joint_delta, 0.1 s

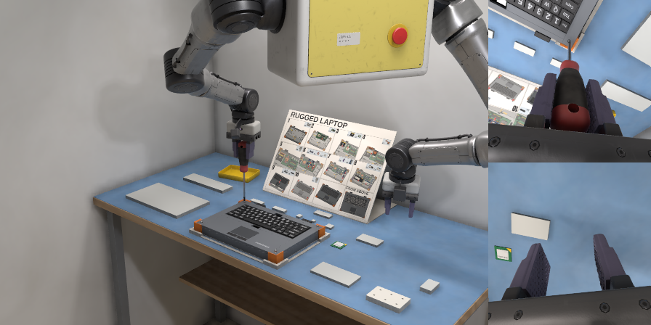R joints -34 25 -16 113 1 -69 66, 171 -281 119, 14 -11 -98, -62 -79 0, 52. L joints 59 11 -95 59 67 -67 -168, 550 49 203, 0 0 -100, 69 73 0, 31. Torso joints 655. Base. Camera -1154 623 829, 89 -30 -34, -32 -95 -1

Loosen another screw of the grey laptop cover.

L493497507492494500549469 B500500500
